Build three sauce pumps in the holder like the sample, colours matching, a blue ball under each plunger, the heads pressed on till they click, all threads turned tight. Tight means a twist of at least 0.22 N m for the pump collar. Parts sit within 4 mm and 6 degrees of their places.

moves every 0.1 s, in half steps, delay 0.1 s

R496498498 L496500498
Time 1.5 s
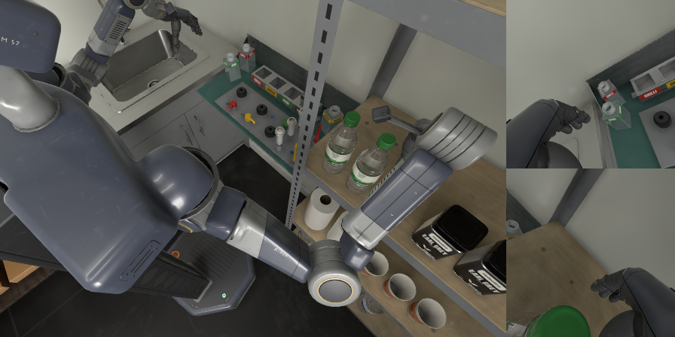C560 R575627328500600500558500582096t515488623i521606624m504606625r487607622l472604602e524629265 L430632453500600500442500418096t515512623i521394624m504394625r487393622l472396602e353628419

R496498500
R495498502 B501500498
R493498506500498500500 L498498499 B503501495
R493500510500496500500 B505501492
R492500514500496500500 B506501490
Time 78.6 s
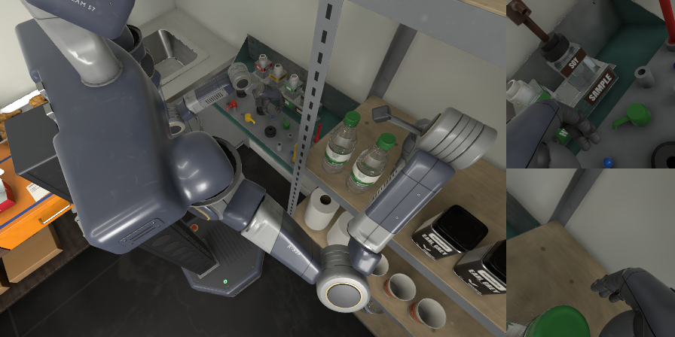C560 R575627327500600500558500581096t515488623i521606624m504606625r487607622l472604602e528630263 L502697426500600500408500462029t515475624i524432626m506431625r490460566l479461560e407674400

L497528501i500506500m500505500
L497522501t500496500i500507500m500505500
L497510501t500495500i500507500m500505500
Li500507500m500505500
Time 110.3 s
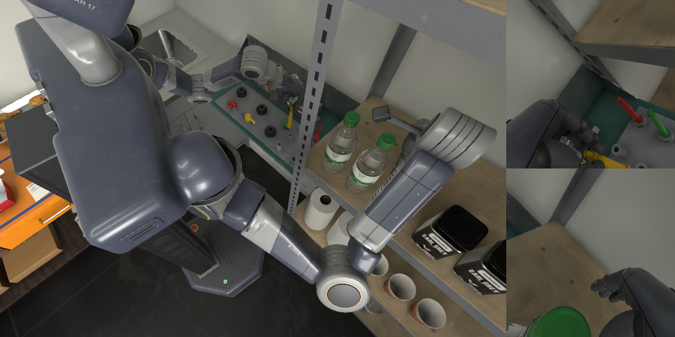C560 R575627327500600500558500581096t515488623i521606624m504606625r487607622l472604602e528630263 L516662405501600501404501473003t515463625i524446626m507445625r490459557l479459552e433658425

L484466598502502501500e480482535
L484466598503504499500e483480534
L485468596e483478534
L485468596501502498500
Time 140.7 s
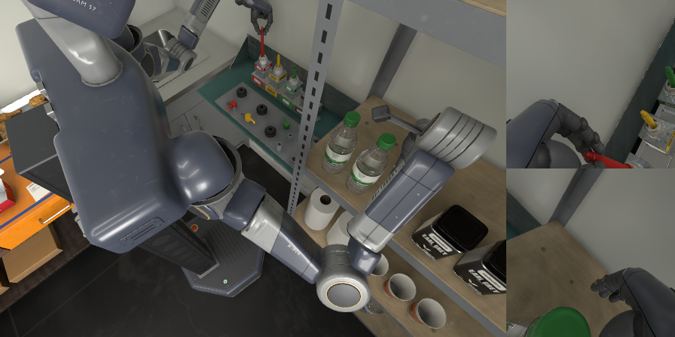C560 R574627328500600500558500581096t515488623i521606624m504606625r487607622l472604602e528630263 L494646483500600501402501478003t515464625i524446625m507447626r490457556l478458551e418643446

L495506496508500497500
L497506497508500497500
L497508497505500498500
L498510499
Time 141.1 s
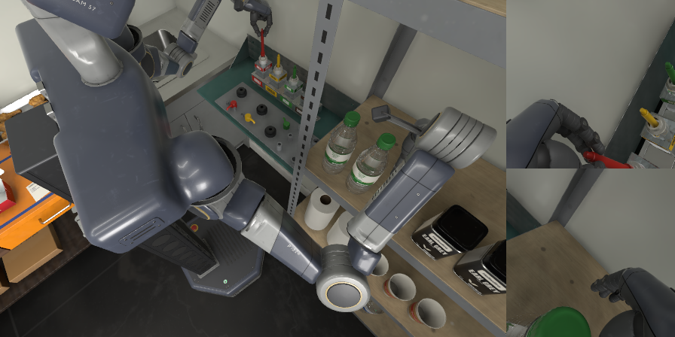C560 R574627328500600500558500581096t515488623i521606624m504606625r487607622l472604602e528630263 L494648482502600506402504478003t515464625i524446625m507447626r490457556l478458551e416645444

L497510501
L498510499
L496510498
L496508498
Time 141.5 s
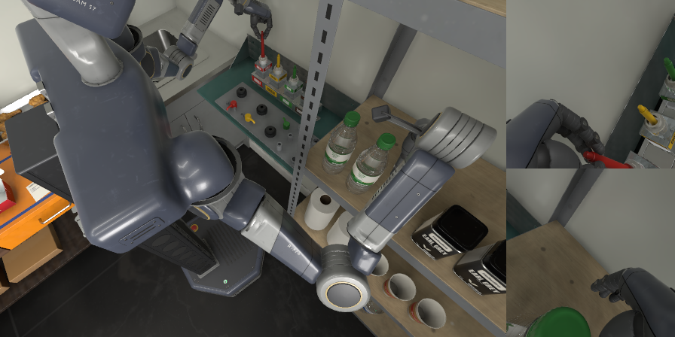C560 R574627328500600500558500581096t515488623i521606624m504606625r487607622l472604602e528630263 L494650482502600506402504478003t515464625i524446625m507447626r490457556l478458551e416647443

L498508499
L498510499
L498510499
L498510499
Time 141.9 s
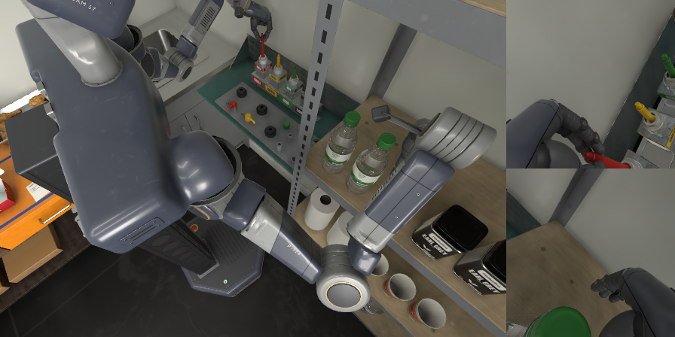C560 R574627328500600500558500581096t515488623i521606624m504606625r487607622l472604602e528630263 L494652482502600506402504478003t515464625i524446625m507447626r490457556l478458551e416648442

L498510499
L496508498
L496508498
L498510499
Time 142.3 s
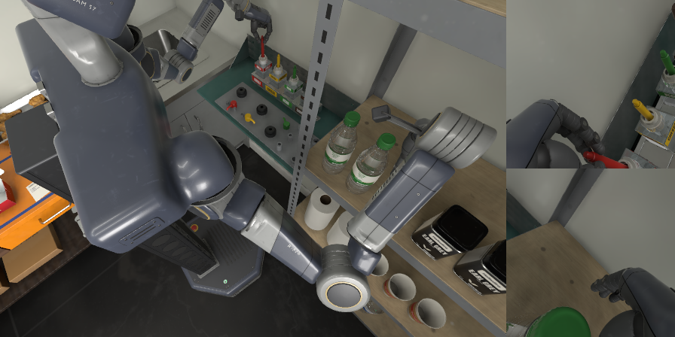C560 R574627328500600500558500581096t515488623i521606624m504606625r487607622l472604602e528630263 L494655482502600506402504478003t515464625i524446625m507447626r490457556l478458551e415649441

L498510499
L498510499
L498510499
L498510499
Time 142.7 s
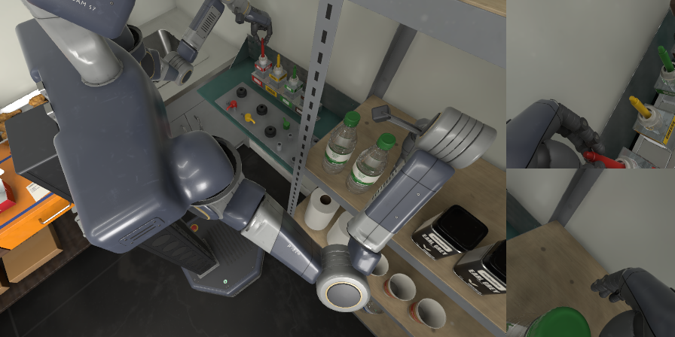C560 R574627328500600500558500581096t515488623i521606624m504606625r487607622l472604602e528630263 L494657482502600506402504478003t515464625i524446625m507447626r490457556l478458551e415651440

L496508498
L496508498
L498510499
L498510499
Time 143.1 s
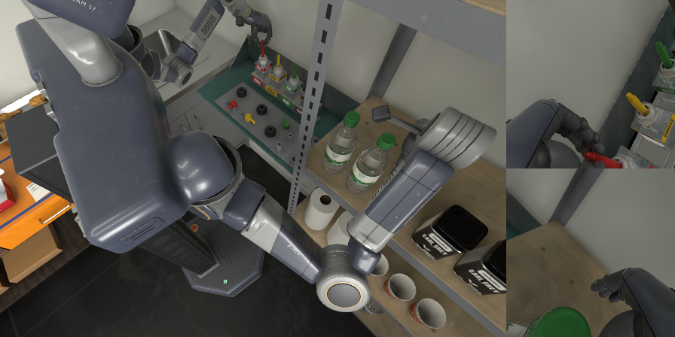C560 R574627328500600500558500581096t515488623i521606624m504606625r487607622l472604602e528630263 L494660482502600506402504478003t515464625i524446625m507447626r490457556l478458551e415652439

L498510499
L498508499
L498508499
L496510498
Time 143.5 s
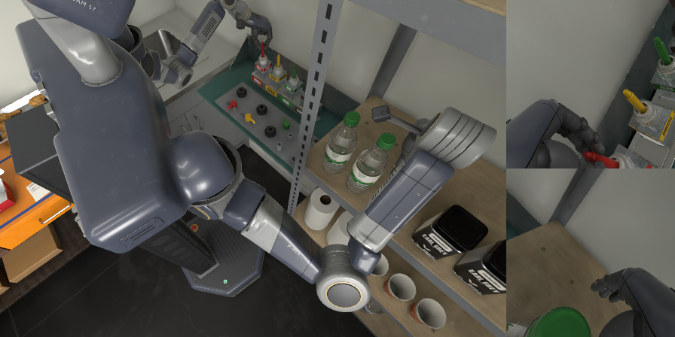C560 R574627328500600500558500581096t515488623i521606624m504606625r487607622l472604602e528630263 L494662482502600506402504478003t515464625i524446625m507447626r490457556l478458551e414653438

L496510498
L498508499
L498504499
hold
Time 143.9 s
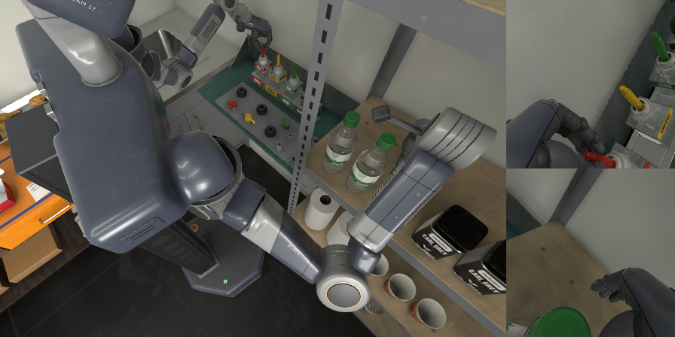C560 R574627328500600500558500581096t515488623i521606624m504606625r487607622l472604602e528630263 L494664482502600506402504478003t515465625i524446625m507447626r490457556l478458551e414654437

hold
Lt500495499i500501500m499503499
Lt500499500i500501500m500501500
L498498499t500502500i500498500m500498500
L498496499t500503500i500497500m501497500
L498484499t500504500i500496500m500496500
L495470496501498498500t500507500i500492500m500488499r500501502l500501501
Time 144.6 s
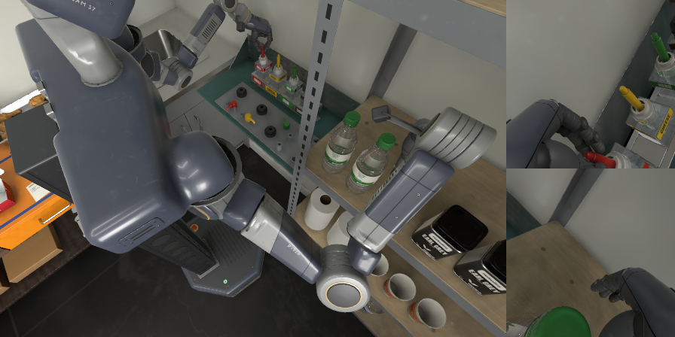C560 R574627328500600500558500581096t515488623i521606624m504606625r487607622l472604602e528630263 L494663482502600506402503478008t515467625i524444625m507444626r490457556l478458551e414653438

L479456484498488499500t500514500i500484500m500482499r500500504l500500503
L461450469497478501500t500520499i500478500m500477499r500501503l500501504
L445468456497470501500t500525500i500474500m500475500r500502506e475516482
L436496447497466501500t500517500r500502505l501503504
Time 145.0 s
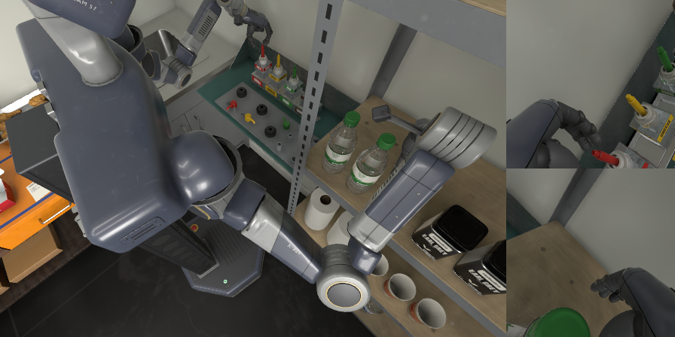C560 R574627328500600500558500581096t515488623i521606624m504606625r487607622l472604602e528630263 L489654478502600505406504467045t515484625i524425626m507423626r490458560l478459555e411654436

L437524450497466501500t500509500i499489500m499490500r500500503l501502503
L445546456497464501500r500500502l501501503
L458566466496464500500r500500502
L469578475496464500500
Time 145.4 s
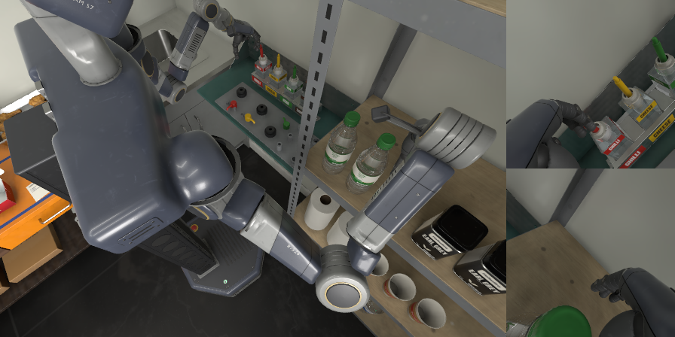C560 R574627328500600500558500581096t515488623i521606624m504606625r487607622l472604602e528630263 L476661467501600504418503443072t515496625i523410626m506410626r490459564l479461558e406666421

L478582481497466501500l500500501
L479582484497466501500
L481582485497466501500
L482578485497470501500
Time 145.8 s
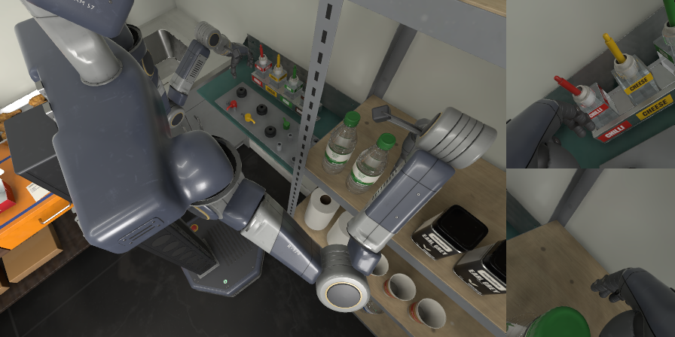C560 R575627328500600500558500581096t515488623i521606624m504606625r487607622l472604602e528630263 L471679463500600501436501423072t515497625i523409626m506409626r490459566l479461559e405673400

L487562490500482500500
L490542493500492500500
L493520497
L496506500
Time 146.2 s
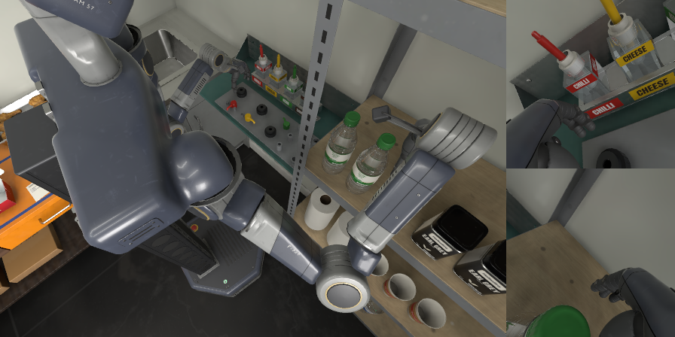C560 R575627327500600500558500581096t515488623i521606624m504606625r487607622l472604602e528630263 L469691461500600500446500416072t515497625i523409626m506409626r490459566l479461559e405675390

hold
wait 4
L497498501
hold
hold
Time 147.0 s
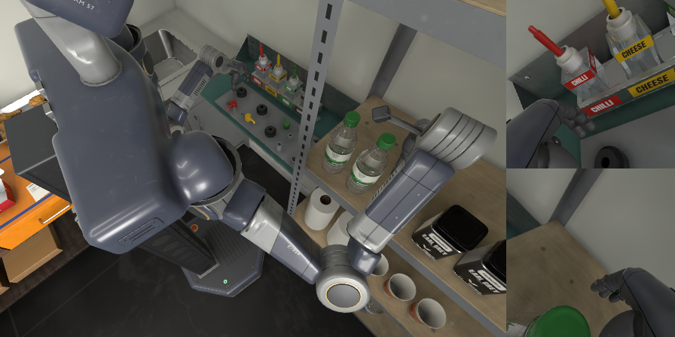C560 R575627328500600500558500581096t515488623i521606624m504606625r487607622l472604602e528630263 L469691462500600500446500416072t515497625i523409626m506409626r490459566l479461559e405675390

hold
L498510499t500496500i500504500m500505500
L498522499
L496530500m500505500
L497536501t500497500i500504500m500505500
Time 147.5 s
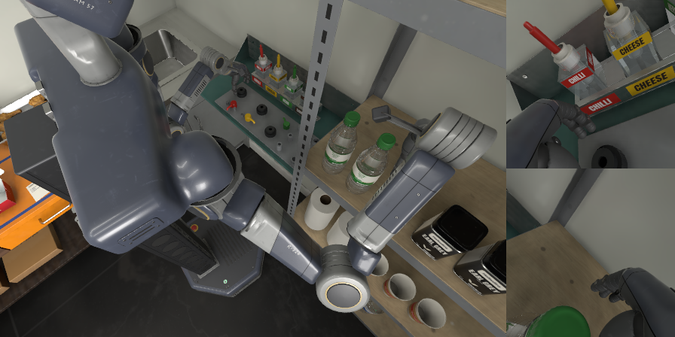C560 R574627328500600500558500581096t515488623i521606624m504606625r487607622l472604602e528630263 L469694462500600500446500416065t515494625i523413626m506414626r490459566l479461559e405675388

L497534501t500497500i500504500m500505500
L497524501t500497500i500504500m500505500
L496512498t500497500i500504500m500505500
L496504498t500496500i500505500m500505500
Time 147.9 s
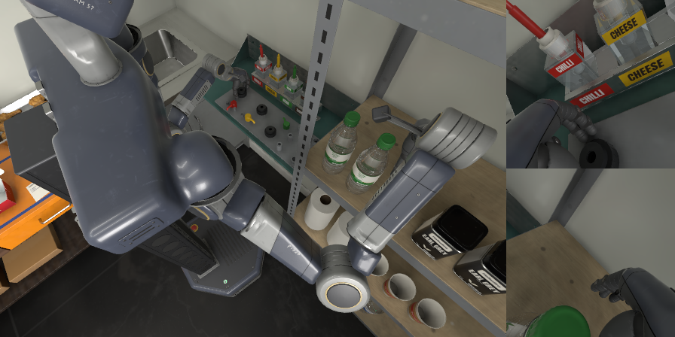C560 R575627328500600500558500581096t515488623i521606624m504606625r487607622l472604602e528630263 L469701462500600500446500416057t515491625i523417626m506419626r490459566l479461559e406675384

Lm500506500
Lt500496500i500505500m500506500
Lt500496500i500505500m500506500
Lt500496500i500505500m500506500
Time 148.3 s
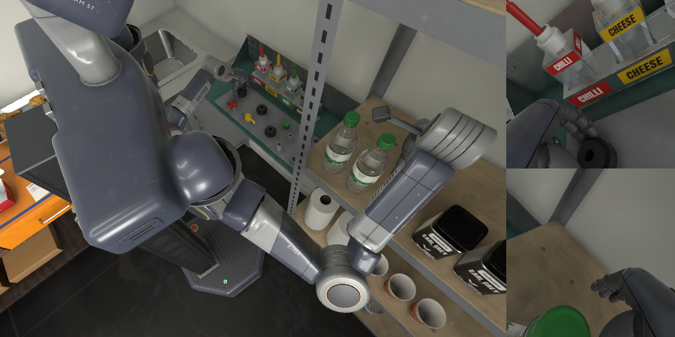C560 R575627327500600500558500581096t515488623i521606624m504606625r487607622l472604602e528630263 L469701462500600500446500416047t515486625i523423626m506426626r490459566l479461559e406675384

Lt500495500i500506500m500506500
Lt499500500i500506500m500501500
Li500506500
Lt500496500i500501500m500503499
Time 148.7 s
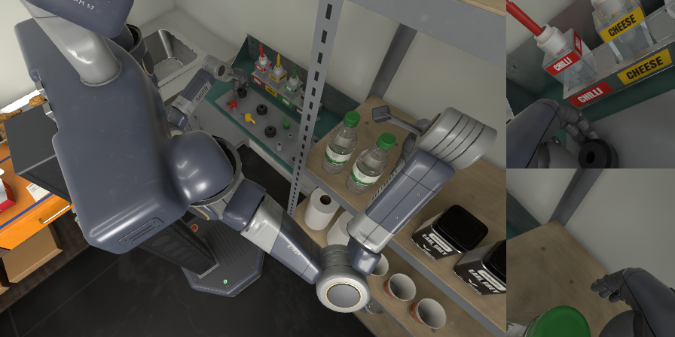C560 R575627327500600500558500581096t515488623i521606624m504606625r487607622l472604602e528630263 L469701462500600500446500416042t515486625i523429626m506429626r490459566l479461559e406675384

L497498501t501489499i500502499m500506498r500500499l500500499
L497482501498498499500t501488498i500502499r500500497l501500497
L500462500498494499500t501488498i500504499m500506498
L501436503501482498500i499505499m500507498r500500497l501499497
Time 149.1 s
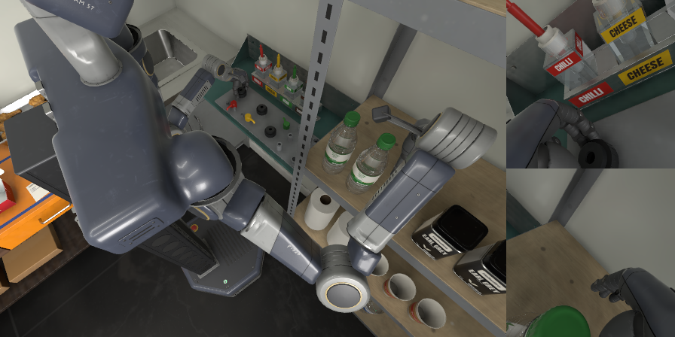C560 R575627327500600500558500581096t515488623i521606624m504606625r487607622l472604602e528630263 L469698462500600499447500415039t516484625i524429626m506430626r490459564l479461558e406675387

L502414505500466500500i499506499r500500497l501499497e500494579
L512402512500456500500t500488499e510482619
L524402524500452500500t500486498i499507499m500508498r500500497l500500498
L537406534500450500500t501484497m500508497r500500497l500500498
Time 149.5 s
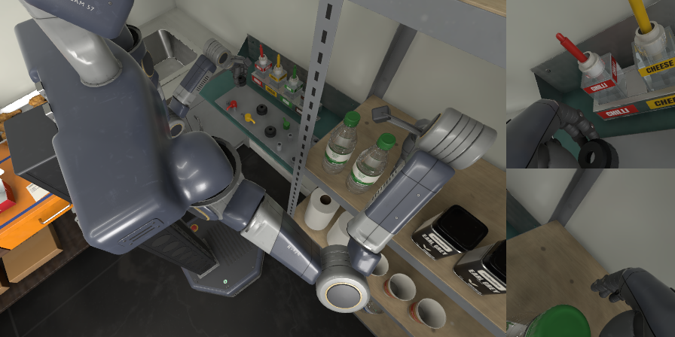C560 R574627327500600500558500581096t515488623i521606624m504606625r487607622l472604602e528630263 L471680464501600500471500404039t516484625i523429625m506431626r491459561l479460554e408671409

L545412540500448500500l500500498
L550416545500448500500i500507498r499499498l500499498
L554422546500452500500r499499498e600424571
L549436542500460500500e610446519
